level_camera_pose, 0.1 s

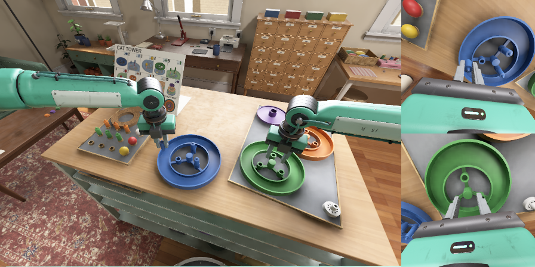R 271 484 356, -1 100 1, 90 1 -44, 42. L -138 449 388, -1 100 1, 100 1 3, 17. Base. Camera 556, 0 71 70, 100 0 0
R568621339499600501590501456042 L465612347499600501600501503017 B500500500

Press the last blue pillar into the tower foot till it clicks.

L475615345499600502600501501000
